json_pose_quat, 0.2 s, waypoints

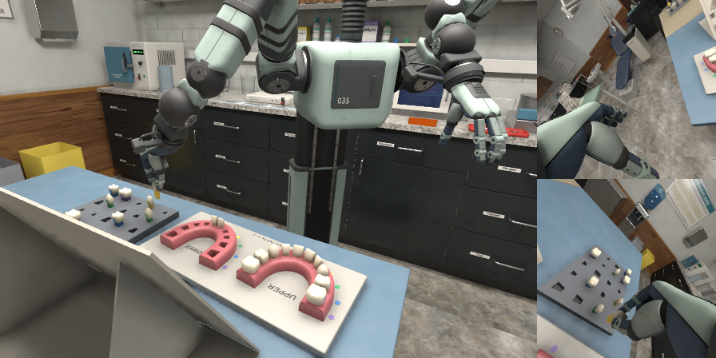R 279 -521 115, -1 -1 -100, -81 -59 1, 2, tips 12 28 104, 13 48 106, 6 38 53, -9 36 47. L 472 45 230, 0 0 -100, -100 0 0, 81, tips 13 10 103, 18 -89 104, 3 -89 105, -11 -90 102. Base. Camera 933 -408 395, -90 19 -39, 20 98 2
{"right": {"position": [0.279, -0.521, 0.115], "rotation": [0.005, 0.890, -0.455, 0.000], "gripper": 0.002, "thumb": [0.012, 0.028, 0.104], "index": [0.013, 0.048, 0.106], "middle": [0.006, 0.038, 0.053], "ring": [-0.009, 0.036, 0.047]}, "left": {"position": [0.472, 0.045, 0.230], "rotation": [0.000, -0.707, 0.707, 0.001], "gripper": 0.081, "thumb": [0.013, 0.010, 0.103], "index": [0.018, -0.089, 0.104], "middle": [0.003, -0.089, 0.105], "ring": [-0.011, -0.090, 0.102]}, "base": [0.000, 0.000, 0.000]}

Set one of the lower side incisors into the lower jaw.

{"right": {"position": [0.288, -0.501, 0.115], "rotation": [0.005, 0.849, -0.528, -0.001], "gripper": 0.000, "thumb": [0.014, 0.042, 0.100], "index": [0.016, 0.034, 0.100]}}
